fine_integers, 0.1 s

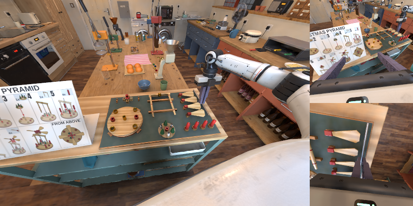R 462 -460 37, -21 4 -98, -23 -97 0, 7. L 306 344 261, 65 -51 -56, -54 -83 12, 128. Base. Head -21 47. Camera 145 -28 497, 64 -24 -73, -35 -94 0
46245,-45951,3720,-30833,3572,3283,688,30584,34434,26122,24121,-6344,12084,12800,0,0,0,-3601,8132

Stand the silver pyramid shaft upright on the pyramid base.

46567,-44987,6292,-30951,3101,2790,31,30564,34457,26123,24118,-6345,12087,12800,-1,5,2,-3596,8130
